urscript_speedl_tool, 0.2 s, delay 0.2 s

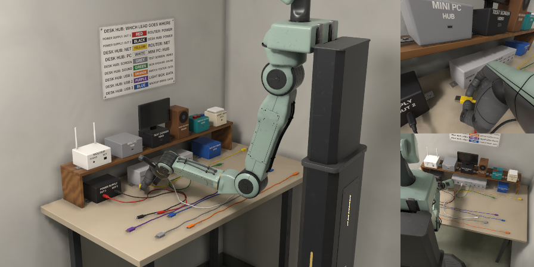R -243 955 2153, -54 83 14, 15 -7 99, 2, tips 20 41 129, 24 69 132, 8 54 76, -14 51 67. Base. Camera 1760, 0 32 95, 100 0 0

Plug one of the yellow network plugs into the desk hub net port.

speedl(in_tool([-0.023, 0.042, -0.051, -0.28, -0.03, 0.41]), a=5)
rq_move(255)
set_thumb([0.000, 0.000, 0.000])
set_index([0.000, 0.000, 0.000])
set_middle([0.000, 0.000, 0.000])
set_ring([0.000, 0.000, 0.000])
set_base([0.000, 0.000, 0.00])
